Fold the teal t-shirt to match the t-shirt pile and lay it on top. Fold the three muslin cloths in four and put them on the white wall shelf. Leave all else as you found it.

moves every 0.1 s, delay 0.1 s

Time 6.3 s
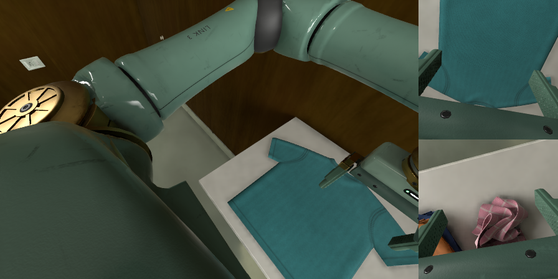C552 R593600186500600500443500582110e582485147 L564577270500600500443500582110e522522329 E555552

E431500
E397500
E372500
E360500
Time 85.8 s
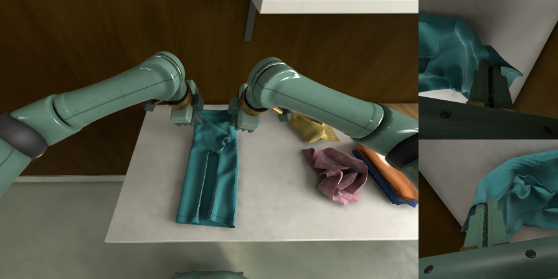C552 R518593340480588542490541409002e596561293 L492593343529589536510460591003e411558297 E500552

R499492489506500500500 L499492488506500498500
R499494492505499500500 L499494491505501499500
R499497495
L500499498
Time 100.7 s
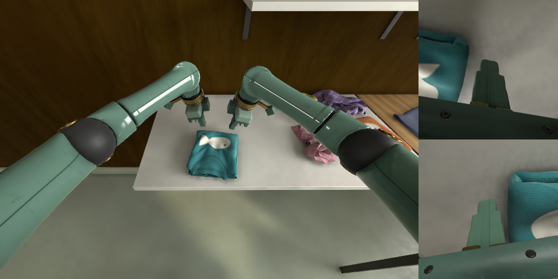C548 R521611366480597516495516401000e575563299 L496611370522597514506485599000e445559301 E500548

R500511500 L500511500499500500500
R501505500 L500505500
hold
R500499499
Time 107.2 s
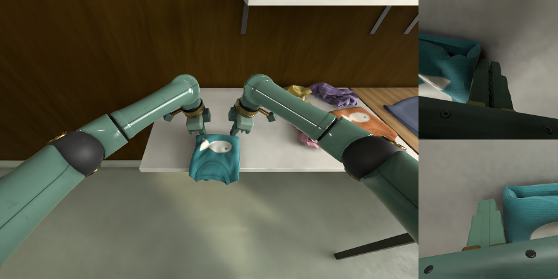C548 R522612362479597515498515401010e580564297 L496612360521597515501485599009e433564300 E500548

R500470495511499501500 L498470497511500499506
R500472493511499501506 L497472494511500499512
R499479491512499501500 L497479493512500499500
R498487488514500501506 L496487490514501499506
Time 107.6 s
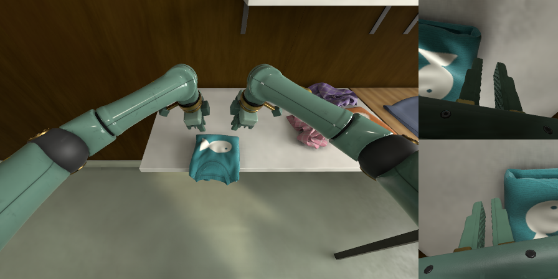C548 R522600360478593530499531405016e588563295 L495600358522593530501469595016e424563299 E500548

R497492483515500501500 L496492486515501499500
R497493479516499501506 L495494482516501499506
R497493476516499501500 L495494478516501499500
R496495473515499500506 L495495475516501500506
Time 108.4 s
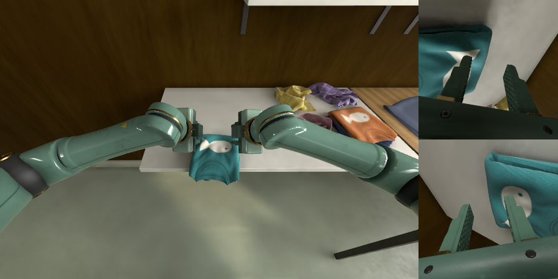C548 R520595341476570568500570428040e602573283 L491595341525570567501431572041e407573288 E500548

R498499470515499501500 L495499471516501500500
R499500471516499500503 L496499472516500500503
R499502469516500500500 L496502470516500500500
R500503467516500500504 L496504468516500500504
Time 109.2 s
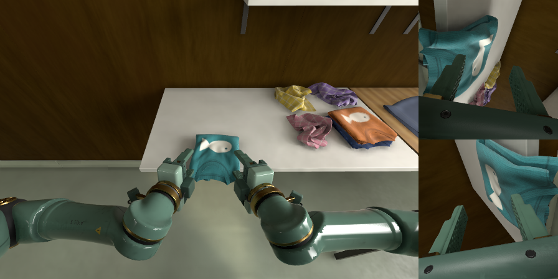C548 R520597314475533591500594466056e606588265 L487597315527533591500406534056e401588271 E500548

R501511481514500500500e501509486 L498511480514500500500
R501512487511500500500 L499512487512501500500
R501514492508500500500 L499514491509501500500
R501516493506500500503 L499516494506500500503
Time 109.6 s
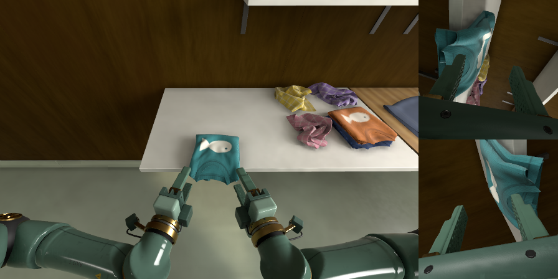C548 R520602307475516595500599484056e606591260 L486602307527515595500401516056e400591267 E500548

R501518495505500500500 L499518495505500501500
R501520496505500500500 L499519496505500501500
R500518498504500500500 L499517498504500500500
R500513499503500500500 L500513499
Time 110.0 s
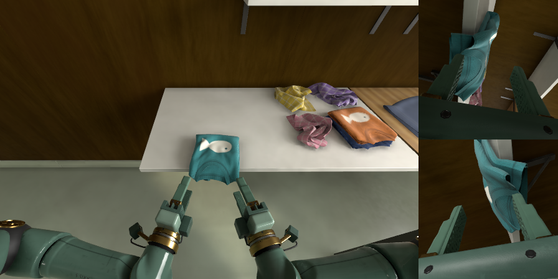C548 R520610305475508596499600491059e605594257 L486610306527508596500400509059e401594264 E500548

R500507499 L500507499501500500500
hold
hold
hold
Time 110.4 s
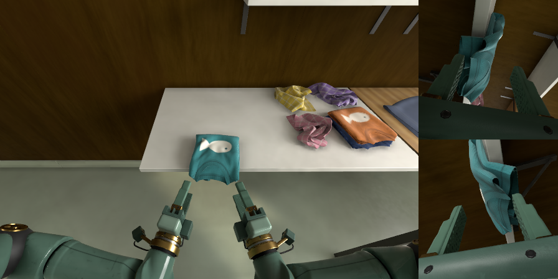C548 R520613305475507597499600493059e605594257 L486612305527507596500400507059e401594264 E500548

hold
hold
R500499501 L499500501
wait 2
L500499500
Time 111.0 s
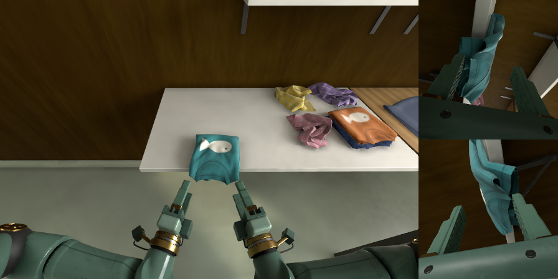C548 R520612305475507597499600493059e605594257 L485612306527507596500400507059e401594264 E500548

hold
R500500500500500500504 L500500500501500500504
R500503500502500499500 L501502499502500500500
R500506500505500499514e497501502 L502505499505500500511
R500509500508500500500e495503502 L502509501508500500500
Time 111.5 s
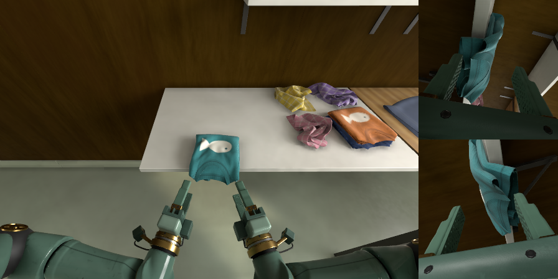C548 R520614306475504597500600496074e605594257 L486614306527504596500400504074e402595264 E500548

R500511502510500500511 L503511502510501500511
R500511503511500500500 L503510503511501500500
R500508504511500500500 L503508504511500500503
R499504505508500500500 L503504505508500500500
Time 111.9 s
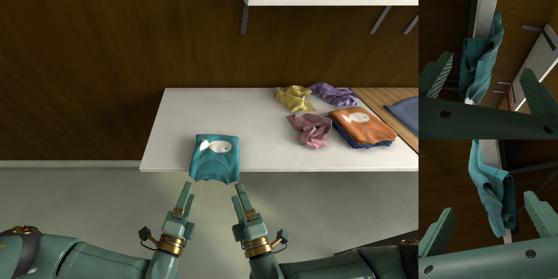C548 R520618307475489596500599511085e601597257 L487618307527489596500401488088e405597263 E500548

R499501507505500499500 L503501506505500500500e507500506
R498500509 L504500508
R498500511501500500503 L504500511501500500500
R497500513 L503499514
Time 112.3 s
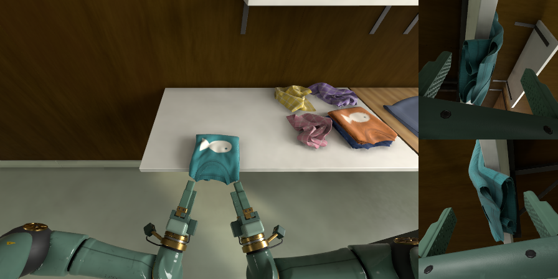C548 R520618311475484596501599516088e600597259 L488618311527484595500401484088e408597265 E500548

R496499515 L504499516
R495499518 L504499518501500500500
R495499518501500500500 L504499518
R496499516e494497511 L503499516
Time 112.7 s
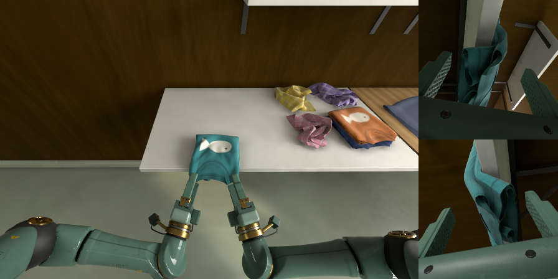C548 R518618318475483595500599517088e597597262 L490618318527483595500402482088e410596268 E500548

R497500512 L503499512
L502500506
hold
R500499500
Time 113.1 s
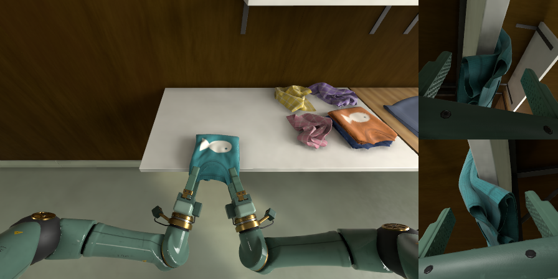C548 R517618321475483595500598517088e596596264 L491618321527483595500402482088e411596270 E500548

hold
hold
hold
R500498498 L500498498
R500496496500500500496 L500496497500500500497
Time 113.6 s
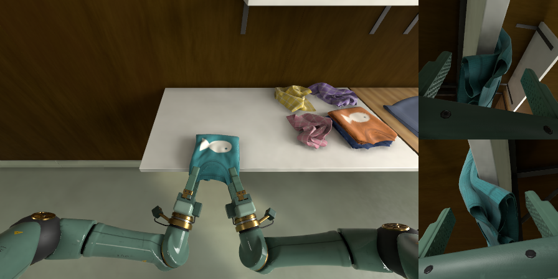C548 R517618321475483595500598517088e596596264 L491618321527483595500402483088e411596270 E500548

R500494495 L499494496
R500493495500500500497 L499493495500500500497
R500493495 L500493495
R499493496 L500494496
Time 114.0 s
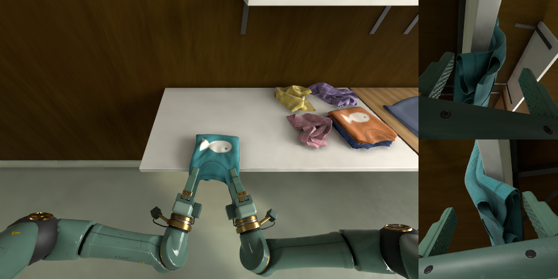C548 R517616319475484595500599517082e597596264 L491616320527483595500401483082e410595269 E500548

R500493498 L500494497
R500493499500499500490 L500494498500499500490e499497503
R500494499498499500500 L500493500498499500500
R500494500496500500492 L500493501496500500493
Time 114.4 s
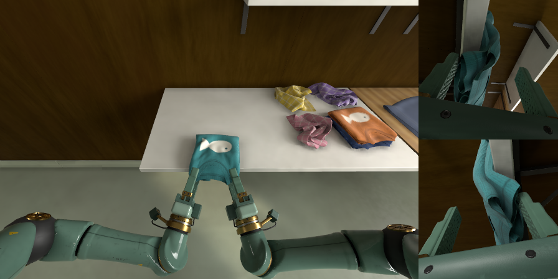C548 R517613319474484595501599517072e599595264 L491614319526484595500401483072e409594270 E500548

R500494501495500500500 L499494502495500500500
R499495502495500500495 L500496502495500500495
R500497503495500500500 L501498502495500500500
R500498503495500500495 L500498503495500500495
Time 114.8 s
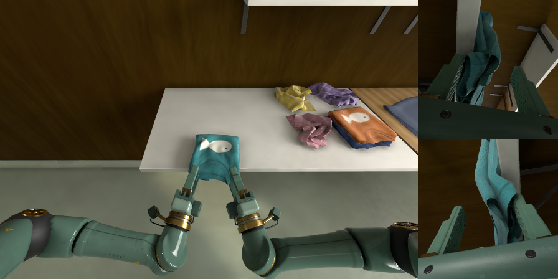C548 R517611319475491596500600510059e600593265 L491612319527491596500400490060e408593271 E500548

R500499504495500500500 L500498505495500500500
R500499505495500500500 L500498505495500500497
R500499505496500500500 L500499504495500500500
R500499503497500500500 L500499503
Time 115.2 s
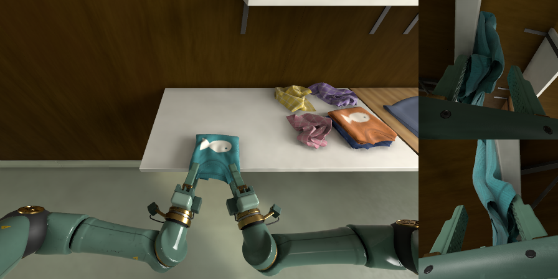C548 R517611321475498597500600502054e601592266 L491611321527498596500400498052e407592272 E500548

L500500502498500500500
R500499501499500500497
hold
hold
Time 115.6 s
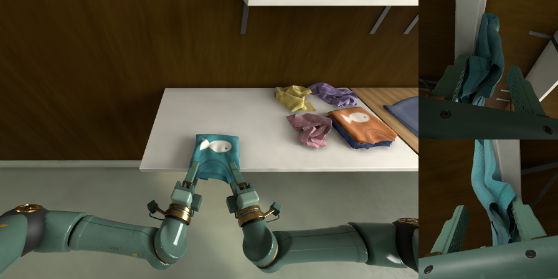C548 R517611322474500597500600500051e601592266 L491611322527500596500400500052e406591272 E500548

hold
L500499500
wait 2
R501500497502500500500 L499499498502500500500
R501500495503500500500 L499499496503500500500
R501499493504500500500 L499500493504500500500
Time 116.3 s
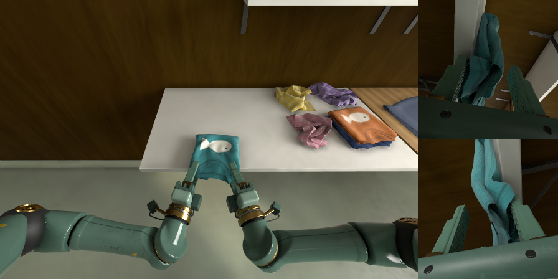C548 R517611321475499597500600501051e601592265 L490611322527499596500400499052e406592272 E500548

R501499493504500501503 L499500492504500500503
R501499492505500501500e498502499 L499499492505500500500
R501499493505500500500 L499498493506500500500
R500498494506500500500 L500498494506500500500
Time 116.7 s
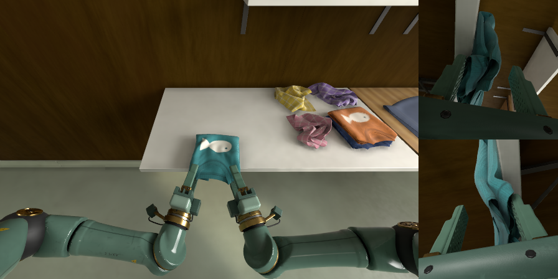C548 R518611318475493596500600508054e601593265 L490611319527493596500400493055e407593270 E500548

R500499494506501500500 L500498494505500500500
R501499495505501500500 L500498495505500500500
R501498496505500500500 L499498496506500500500
R501498497506500500500 L500498497506500500500
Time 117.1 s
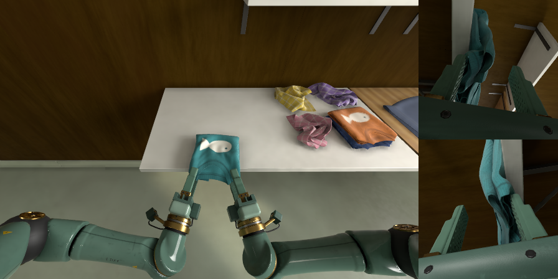C548 R518610316475485596500599515054e600594263 L490610317527485595500401485055e407594269 E500548

R500498497507500500500 L500498497506500500500e503500502
R500498498506500500500 L500498498506500500500
R500498499504500500500 L500498499505500500500
hold
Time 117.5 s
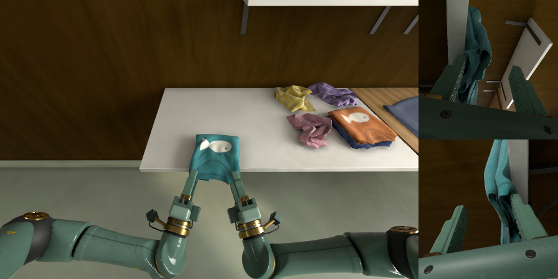C548 R518610316475477594500597524054e599595263 L490610316526477594500403476055e409595270 E500548

hold
hold
R500498500499500500500 L500498500499500500500
R500497500498500500500 L500497500498500500500
R500495500497500500500 L500495500497500500500
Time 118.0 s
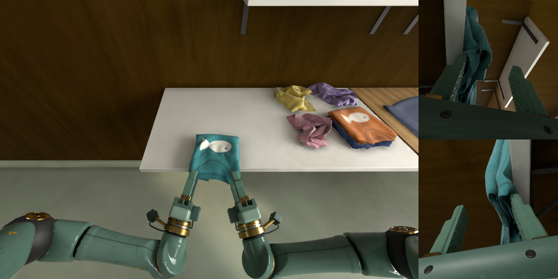C548 R518609316475477594500597523054e599595263 L490609316526477594500403476055e408594270 E500548

R499494500496500500500 L500494500496500500500
R500494500496500500500 L500494500495500500500
R500495500496500500500 L500495500495500500500
R500496501495500500500 L500496501495500500500
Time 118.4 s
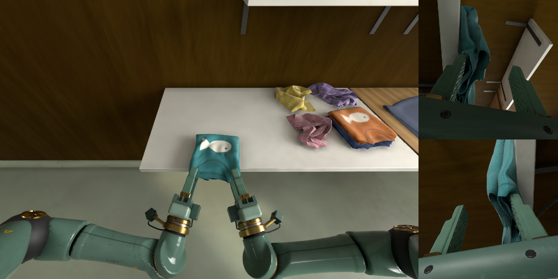C548 R518607316475482595500598518054e601594263 L490607316527483595500402482055e407593270 E500548

R499497501495500500500 L500498501495500500500
R499498501496500500500 L500499501496500500500
R500499501 L500499501497500500497
R500499502498500500500 L500499502498500499500
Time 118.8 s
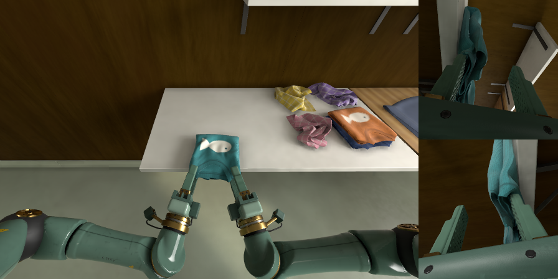C548 R517606316475489596500599512054e601593264 L490606317527489596500401489055e406592270 E500548

R500499503498500500497 L500499503498500500500
R499499504497500500500 L500499504498500500500
R499500504 L501499504498500500500
R499500505498500500500 L501500505498500500500
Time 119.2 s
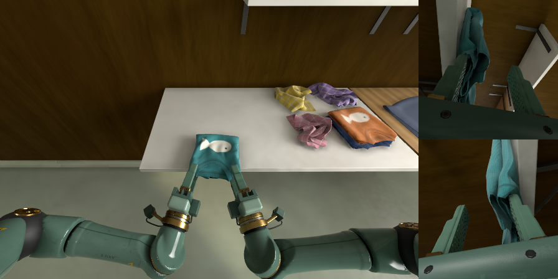C548 R517606318475492597500600508051e601593264 L490606318527492596500400492052e406592271 E500548

R500500505498500500500 L501500505498500500500
R500499506497500500500 L500500506497500500500
R500500506 L500500506
R499500507498500500500e500496507 L501500507498500500500
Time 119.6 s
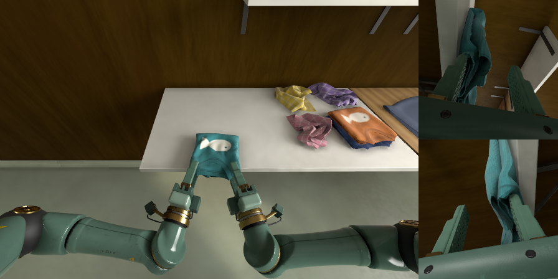C548 R517606320475495597500600505051e601592265 L490606321527495596500400495052e406591272 E500548

R499500507498500500500 L501500507498500500500
R499499506498500500500 L501499506498500500500
R500499504 L500499504
R500499502 L500499502499500500500
